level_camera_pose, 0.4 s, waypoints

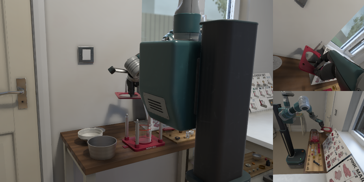R -23 216 1149, -1 93 37, -1 -37 93, 2, tips 15 38 124, 24 55 125, 6 54 125, -10 43 56, -22 41 51. Base. Camera 445, 0 18 98, 100 -2 0
R494554537499593537499463593002t500500500i500500500m500500500r500500500l500500500 B500500500

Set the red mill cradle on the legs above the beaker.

R502552534483593533459462583000t502513496i498491496m500493497
